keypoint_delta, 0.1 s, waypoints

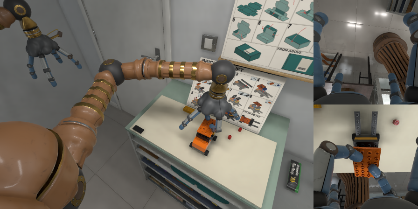R 192 607 451, 0 100 0, 14 0 -99, 25, tips 0 -22 163, 132 0 168, 0 23 163, -132 0 168. L -550 413 689, 0 100 0, 96 0 29, 195, tips 0 110 179, 110 0 179, 0 -110 179, -110 0 179. Base. Camera 748, -6 71 70, 100 9 0

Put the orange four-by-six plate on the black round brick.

R503510501497500484492500514t500502499i500500500m500496498r499500500 L500500500500500500500500500 B500500500
